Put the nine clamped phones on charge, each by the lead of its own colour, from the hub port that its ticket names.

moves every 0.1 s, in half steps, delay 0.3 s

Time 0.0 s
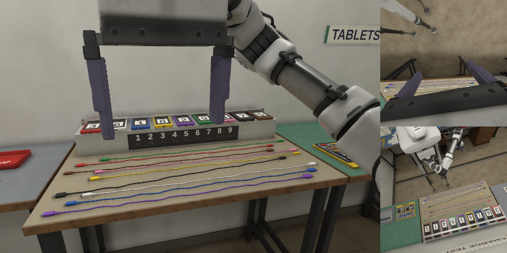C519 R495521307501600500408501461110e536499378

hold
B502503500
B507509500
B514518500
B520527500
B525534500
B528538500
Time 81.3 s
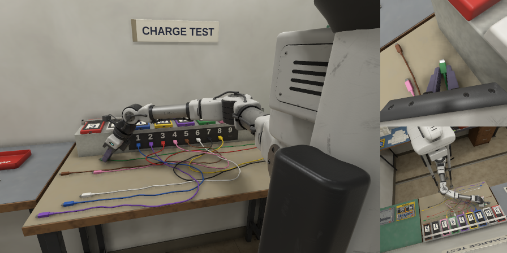C519 R417603440443582508515501599015e536544410

R502486501
R509472500500502500500
R537458502500512500500
R572456506500522500500
R607462509500530500500
R627470513500536500500
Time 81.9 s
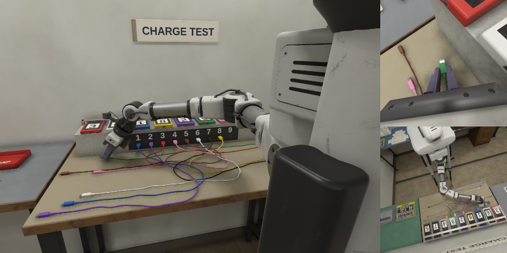C519 R420598440443582510518501598015e539540410

R637478516498540499500
R638482519498540499500
R638488523499538497500
R638492528501538498500
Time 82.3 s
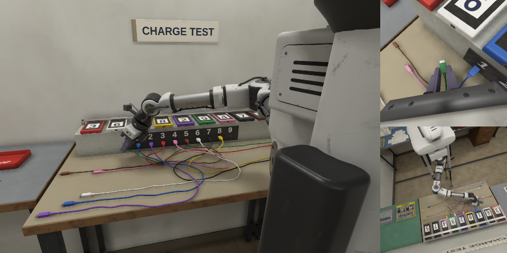C519 R444591442447582524542500591015e561530408

R637498532500538500500
R637500537500536500500e590478453
R636502539498536499500
R636500536498536499500
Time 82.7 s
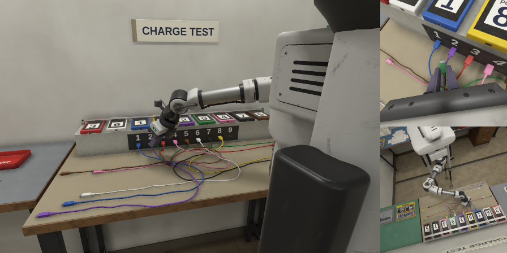C519 R472589447456582537564500576015e583525401

R636500536500536500500
R635500538501536498500
R635500538499538497500
R635500538499536497500e550490450
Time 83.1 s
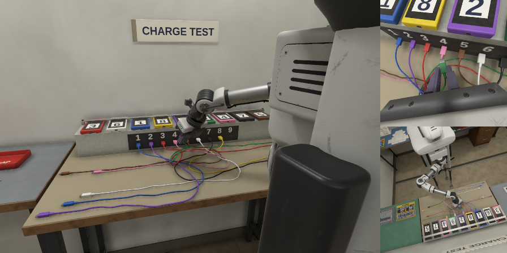C519 R500589454466582547582500558015e599522390

R629502535500534500500e545492452
R623506534500530500500e541496454
R609512530500524500500
R595516527501518498500
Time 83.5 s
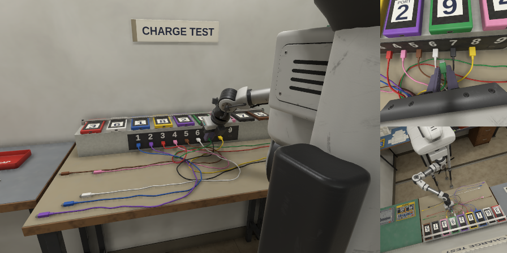C519 R527589461480582553593500536015e610521380

R575522525501512498500
R555526528
R529520530
R510510528
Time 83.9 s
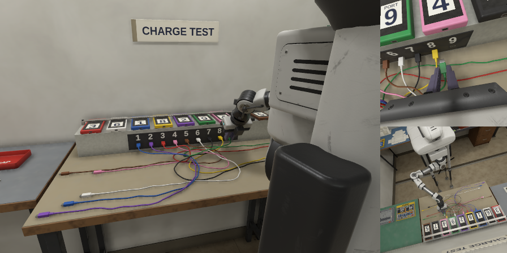C519 R546592467487582556597500523015e616523373

R496502523
R496500520
hold
hold
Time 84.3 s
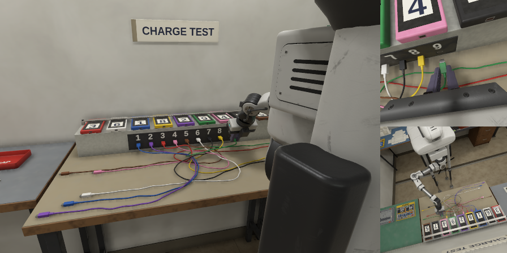C519 R550595472488582556598499522015e615525375

hold
hold
hold
hold
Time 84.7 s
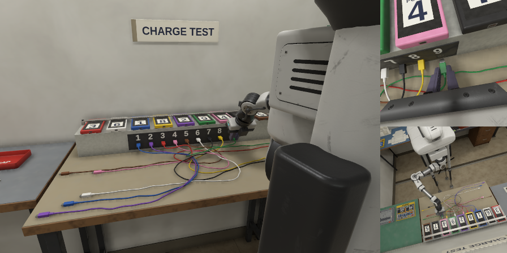C519 R550595474488582556598499522015e615526376

hold
R498498504
R495498509502498501500
R495498513
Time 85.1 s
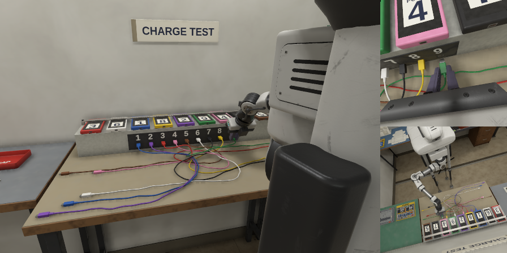C519 R550595474488582556598499522015e615526376

R496500516
R496500520
R495500525
R494500524
